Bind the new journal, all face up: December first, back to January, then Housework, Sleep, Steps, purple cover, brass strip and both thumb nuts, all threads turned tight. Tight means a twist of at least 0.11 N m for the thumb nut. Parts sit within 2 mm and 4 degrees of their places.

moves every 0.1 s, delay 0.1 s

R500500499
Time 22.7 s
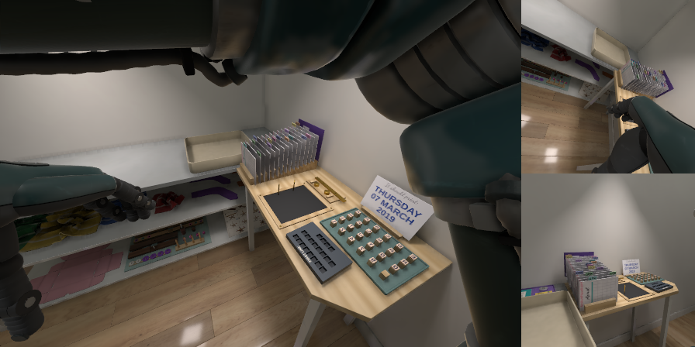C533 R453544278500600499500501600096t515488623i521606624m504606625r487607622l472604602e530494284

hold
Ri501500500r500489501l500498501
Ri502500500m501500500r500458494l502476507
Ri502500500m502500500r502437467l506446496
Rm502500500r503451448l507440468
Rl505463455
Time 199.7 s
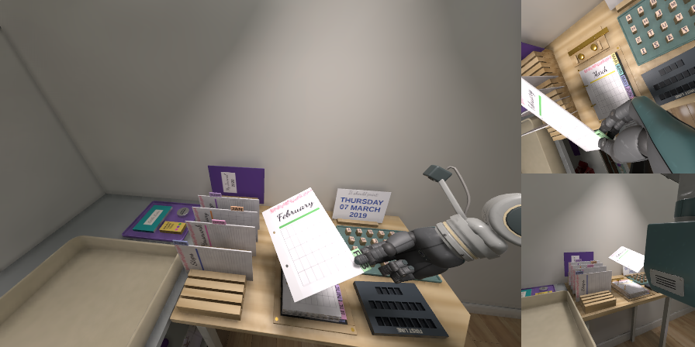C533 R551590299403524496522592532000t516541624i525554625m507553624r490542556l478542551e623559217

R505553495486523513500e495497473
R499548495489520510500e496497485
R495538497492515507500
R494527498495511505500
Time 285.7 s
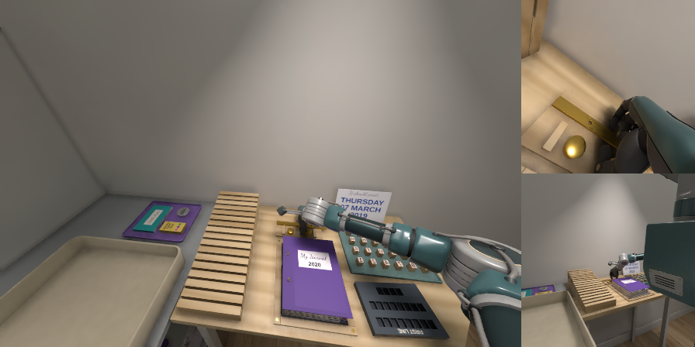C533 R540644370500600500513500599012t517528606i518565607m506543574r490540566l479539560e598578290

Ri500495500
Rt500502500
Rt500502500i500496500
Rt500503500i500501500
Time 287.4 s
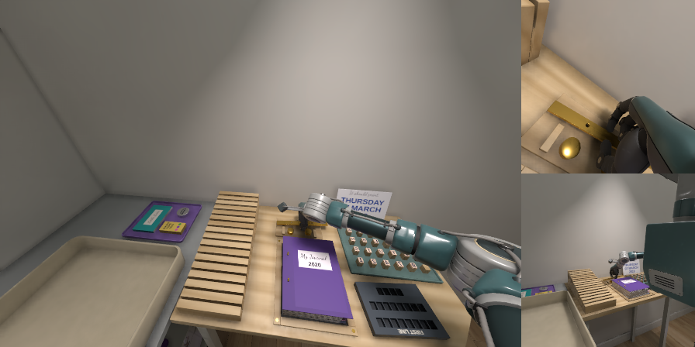C533 R539637369500600500509500600005t518532607i520560608m506544564r490541557l479540552e599575289

R495477491499485500500m500501499r500501499l500501499
R493479488499483500500
R491482485500483501500
R490483483500483501500m500501499r500502499
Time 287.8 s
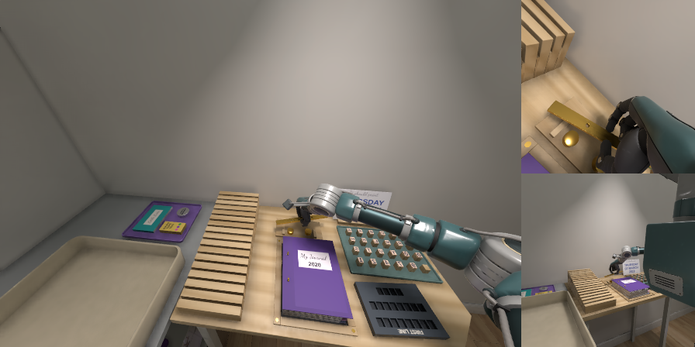C533 R537627364499600499482500598005t518532607i520560608m506544563r490542556l478541551e603571285

R489484482499483501500e508491492
R488486481499483501500e507490493
R488488481500483500500
R488490481500482500500
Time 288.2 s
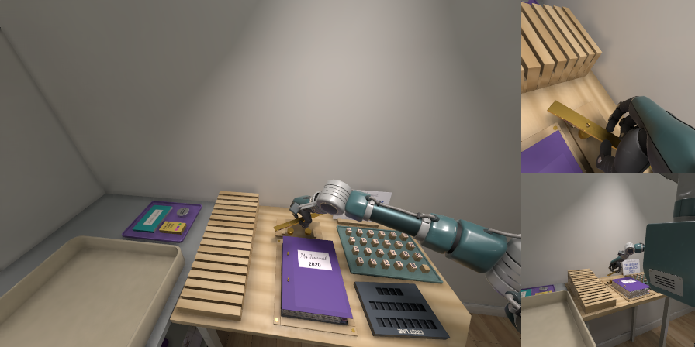C533 R533622357499600499461501592006t518532607i520560608m506545562r490543556l478541551e607567282

R488490481499483501500
R488492480499483501500
R489494480500483500500
R489495480500483500500
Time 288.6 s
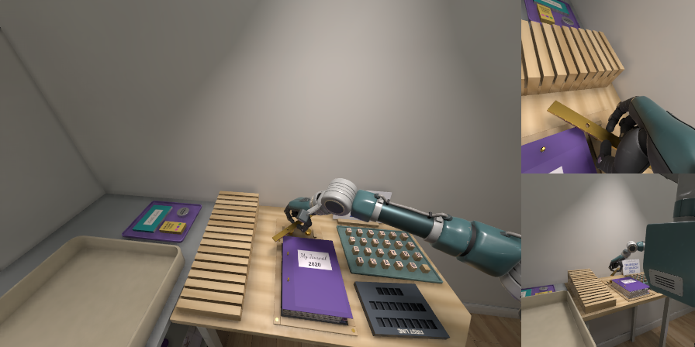C533 R528619349499600498439501579006t518532607i520560608m506545562r490543556l478541551e609566280

R489495480499483501500
R489496479499483501500
R489497478500483500500
R489498478500483500500
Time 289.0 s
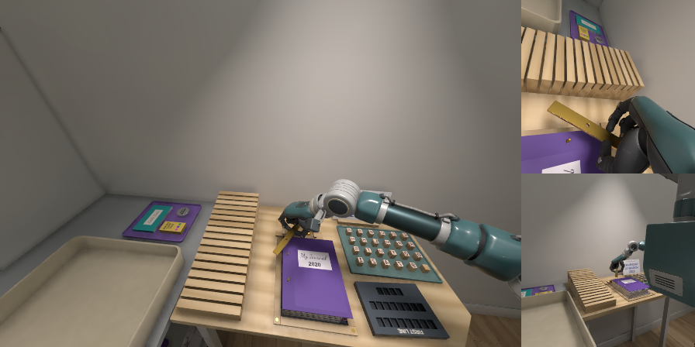C533 R524618341498600497421500561006t518532607i520560608m506545562r490543556l478541551e610566278

R490499478499483500500
R491500477499482500500e502498498
R491501477500483500500
R491502478500483500500
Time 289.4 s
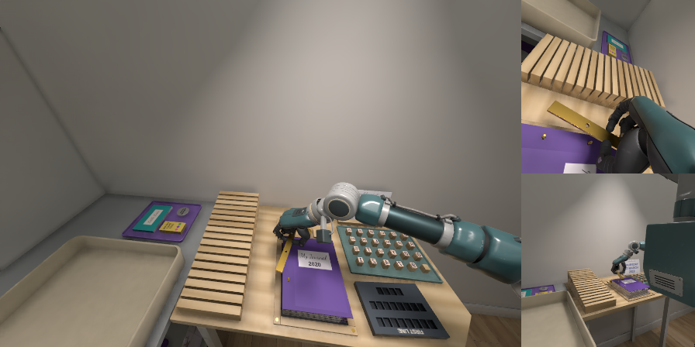C533 R520618332499600497408500540006t518532607i520560608m506545562r490543556l478541551e610565278

R491505478499483500500
R492507481499484500500t502514492
R494509485500486500500
R495508490500489501500
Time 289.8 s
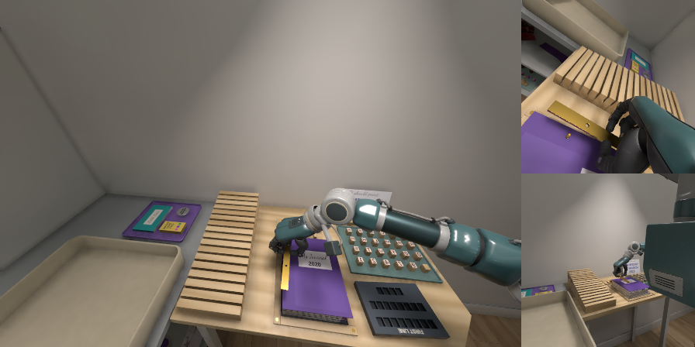C533 R517621323500600496401500515006t519532607i520560608m506545562r490543556l478541551e609568279

R497505495500494500500
hold
R499499499500500500500
hold
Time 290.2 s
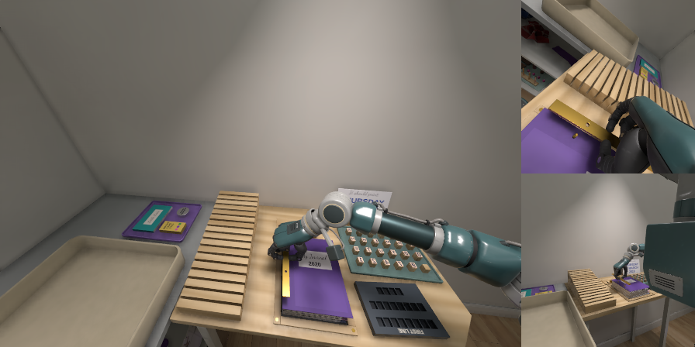C533 R517622323499600496401500512006t519532607i520560608m506545562r490543556l478541551e609569279

hold
R500500499
R501502499499500500500
R501504498
R501504498499500500500
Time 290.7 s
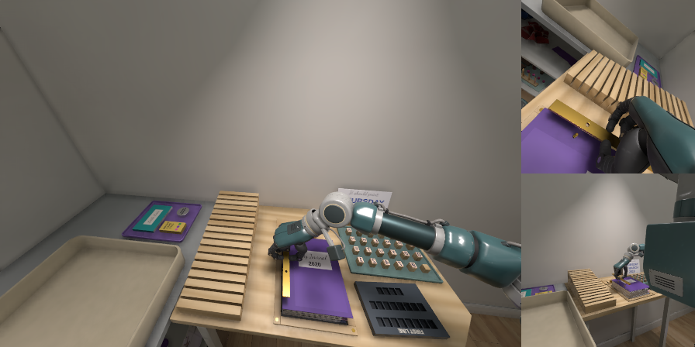C533 R517623323499600495401500512006t519532607i520560608m506545562r490543556l478541551e609569279

R502504498499500500500
R502504499
R502504498499500500500
R501504498
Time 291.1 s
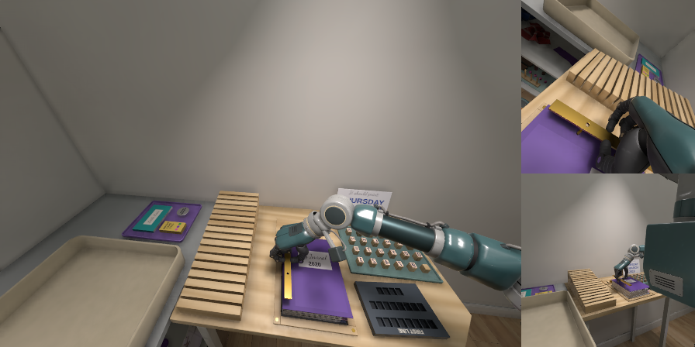C533 R518625323499600494401500512006t519532607i520560608m506545562r490543556l478541551e609570278

R501504498499500500500
R500505499
R499505499
R499505499
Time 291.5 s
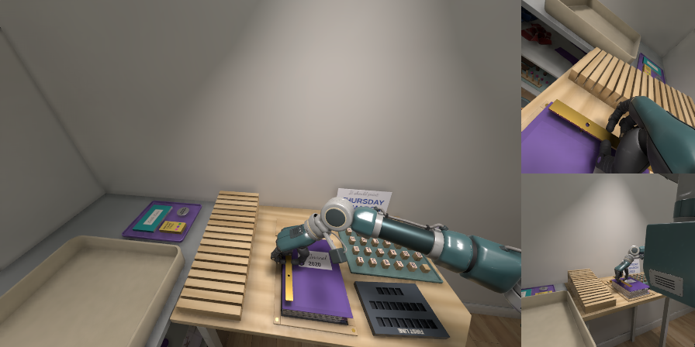C533 R519627322499600493401500512006t519532607i520560608m506545562r490543556l478541551e609571278

R499504500
R499504500
R499505499
R499505499
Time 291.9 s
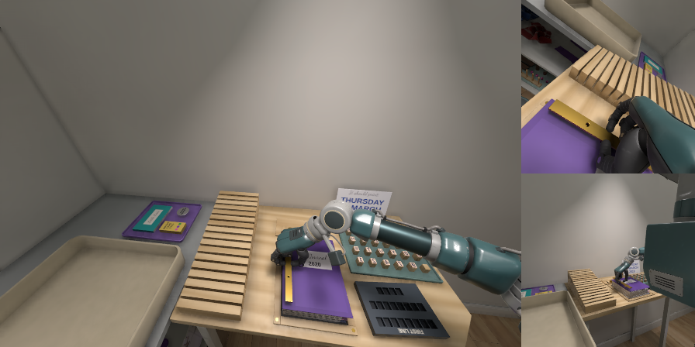C533 R519629322499600493401500512006t519532607i520560608m506545562r490543556l478541551e609572278

R499505499
R499505499
R499504499
R499499499
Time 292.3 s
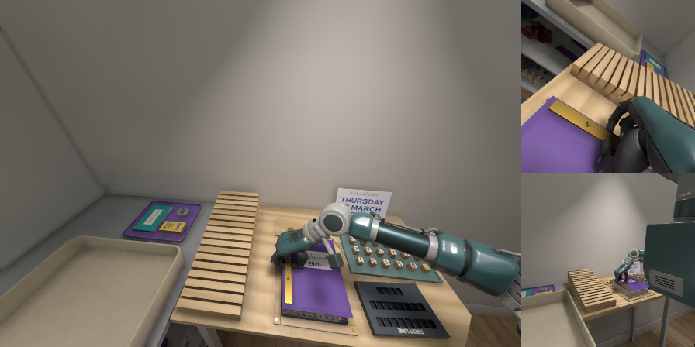C533 R519631322499600493401499512006t519532607i520560608m506545562r490543556l478541551e609573278

Rt502514493
hold
hold
hold
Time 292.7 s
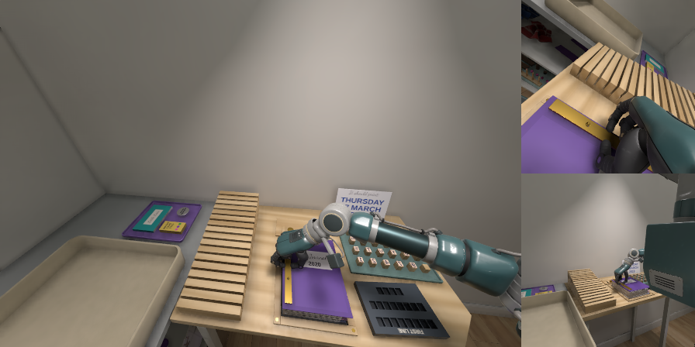C533 R519631322499600493401500512006t519532607i520560608m506545562r490543556l478541551e609573278

hold
hold
R500500499
hold
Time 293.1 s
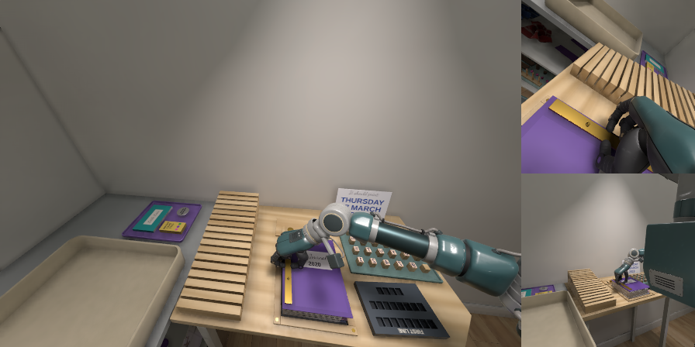C533 R519631322499600493401500512006t519532607i520560608m506545562r490543556l478541551e609573278

R499501499
hold
R498501499
R497501499
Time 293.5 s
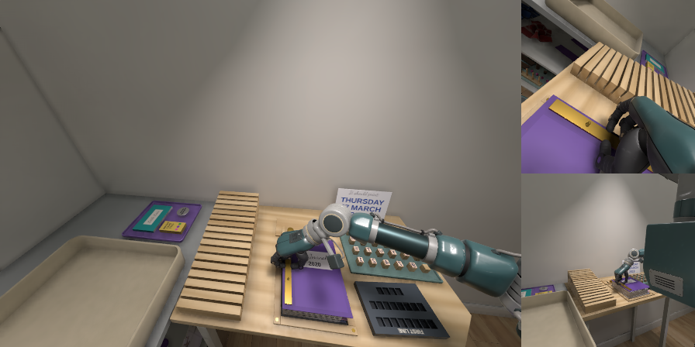C533 R519632322499600493401500512006t519532607i520560608m506545562r490543556l478541551e609573278

R499501498
R501501498
R500500499
R499500500
R499500499
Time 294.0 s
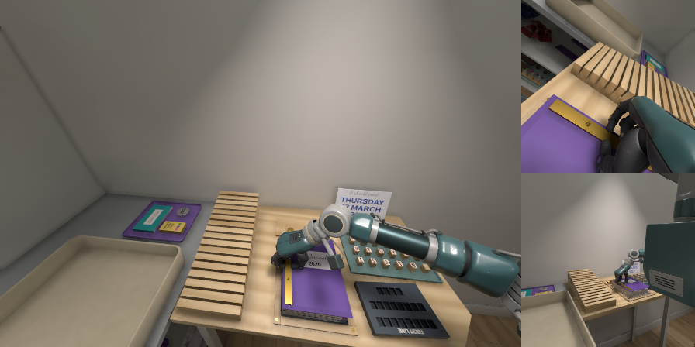C533 R519632322499600493401500512006t519532607i520560608m506545562r490543556l478541551e609573278

R499500497
R499500498
R499500499
hold
hold
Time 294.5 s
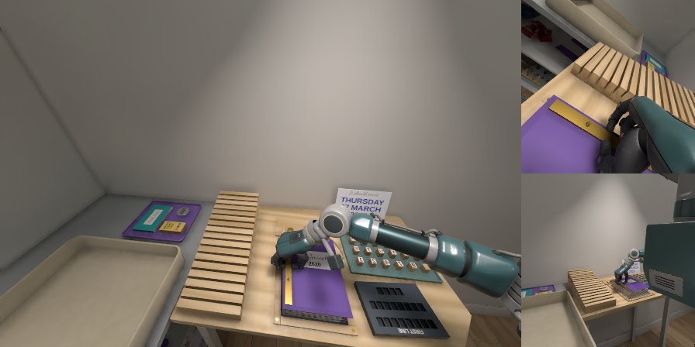C533 R519632322499600493401500512006t519532607i520560608m506545562r490543556l478541551e609573278

hold
R499501500t501508496i500491495
Rt500501500i500499500
R499500499t500499500i500501500
Rt500498500i501502500
Rt500497500i500502500
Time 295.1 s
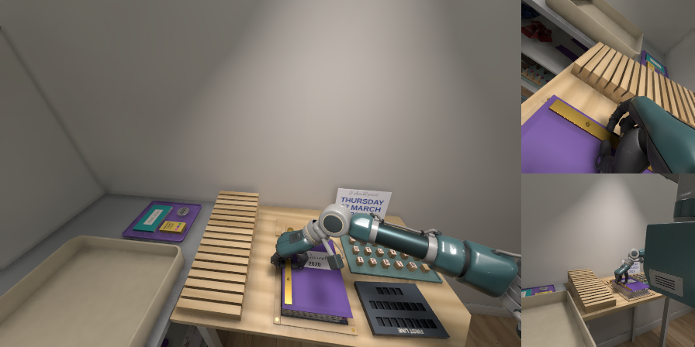C533 R519632322499600493401500512007t519531607i520561608m506545562r490543556l478541551e609573278

Rt500497500i500503500
Rt499494501i499507500m500499504r500499502l500499502
Rt499496500i498508500m500499506r500498506l500498505
Rt499498500i498504500m500500506r500499504l500499504
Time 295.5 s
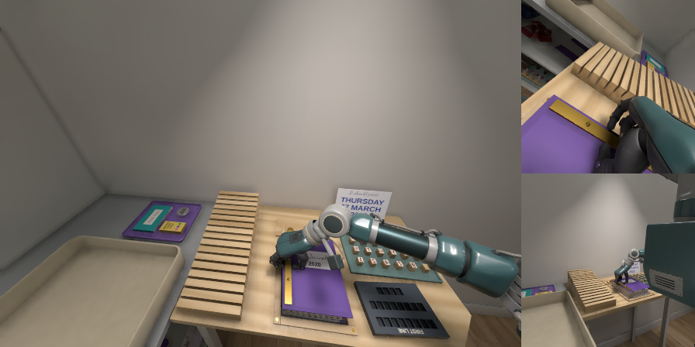C533 R519632322499600493401500512016t518525607i518569608m506544567r490541560l478540555e609573278

Rt499500499m500500506r500497504
Ri499499500m500500505r500498504l501500502
R499500499m500499504
hold
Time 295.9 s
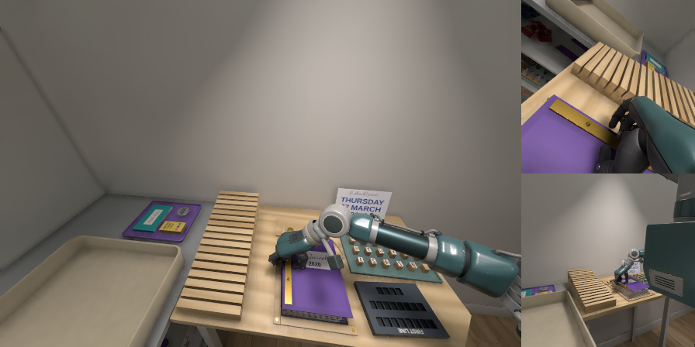C533 R519632322499600493401500512015t517526606i517568608m506544573r490539564l479540557e609573278

Rr500500502l500500502
R499500499m500500501
Rr500501501
Rr500501501l500500501
hold
Rt500500501
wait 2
R501489501
R504477503
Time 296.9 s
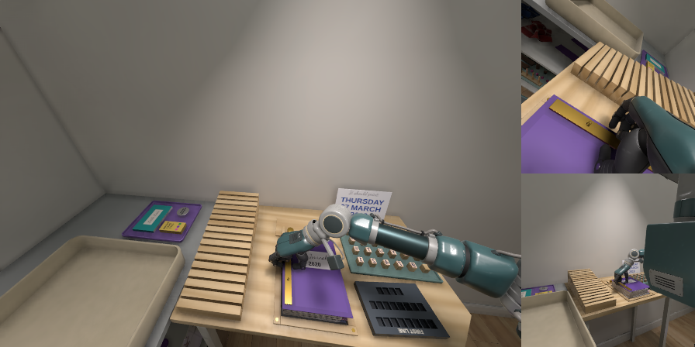C533 R519632322499600493401500512015t517526607i517568608m506543574r490540566l478540559e609573278

R515469510
R525470515
R528473517
R523479514
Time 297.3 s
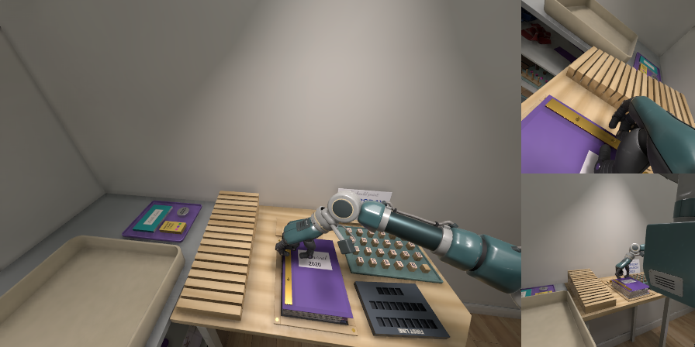C533 R528619328498600493401499512015t517526607i517568608m506543574r490540566l478540559e612569275

R512488508
R503495502
hold
hold
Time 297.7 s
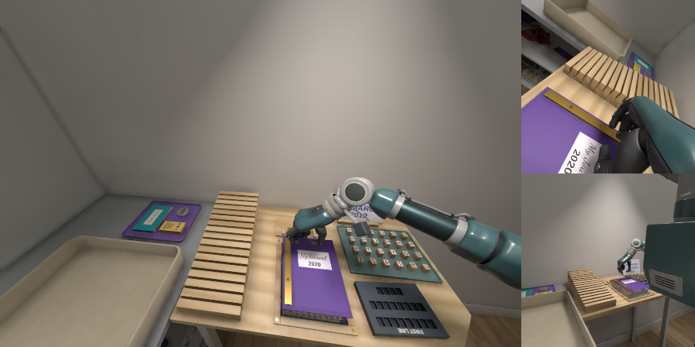C533 R532616330499600493401500512015t517526607i517568608m506543574r490540566l478540559e612568274

hold
hold
hold
R499501499
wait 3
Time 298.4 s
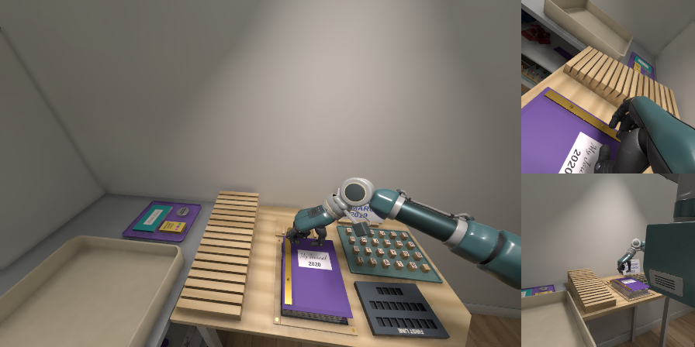C533 R532616330499600493401500512015t517526607i517569608m506543574r490540566l478540559e612568274

Ri500501502m500500501
Rt501494508i500508510m499501511
Rt500482516i501522516m498510531
Rt501471516i504531513m499539546
Rt499472508i506523506m501559537
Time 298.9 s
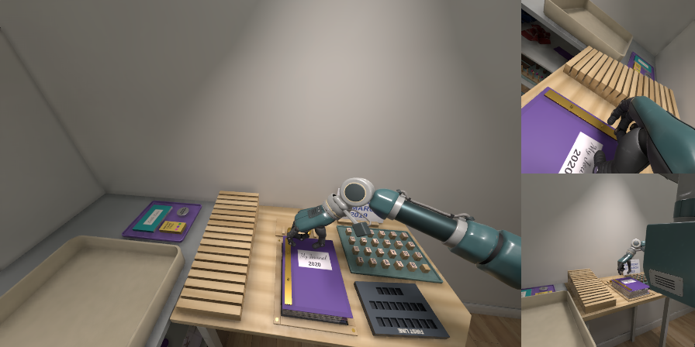C533 R532616330499600493401500512051t518508623i518593625m504555609r490540566l478540559e612568274

Rt498480500i505510500m502544517
Rt497491498i503504499m502525501
Rm500510499
Ri501504499
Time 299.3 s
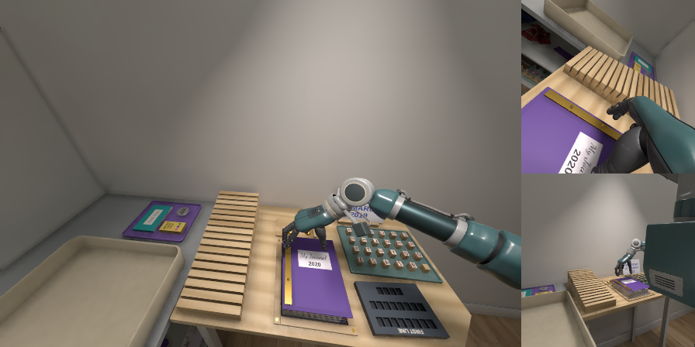C533 R532616330499600493401500512096t515488623i523605625m506605625r490540566l478540559e612568274

R499499501500505499500t500505501i500495500m500492500
R500498506500513499500t500511501i500488501m500488500
R499498511500518499500t500515501i500490500m500488500
R498499515500521499500t500512500i501494499m500489500e502494498
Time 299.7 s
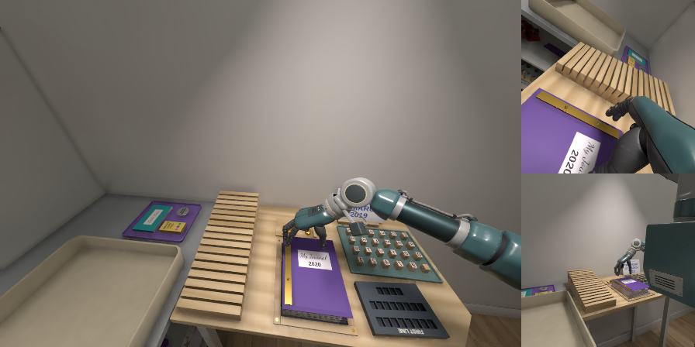C533 R532616333499600492404501527079t515499625i523593626m506594625r490540566l478540559e612567274

R496500518501522499500t500511500i500493499m500488500
R496502521501523499500t500512500i500490500m500488500
R496504523501522498500t500512500i500489500m500488500
R497505525501522498500t500511500i500489500m500490500
